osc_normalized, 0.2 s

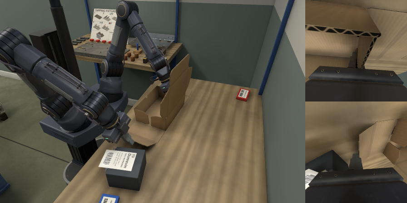R 449 -205 889, 34 29 -89, -4 96 29, 0. L 486 189 859, 49 1 -87, -1 100 0, 2. Base. Camera 805 -650 1471, -40 72 -57, 88 47 -3

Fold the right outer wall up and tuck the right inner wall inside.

[-0.002, 0.081, 0.044, 0.185, -0.023, -0.054, 0.27, -0.001, 0.000, 0.000, 0.000, 0.000, 0.000, 1.00, 0.000, 0.000, 0.000]
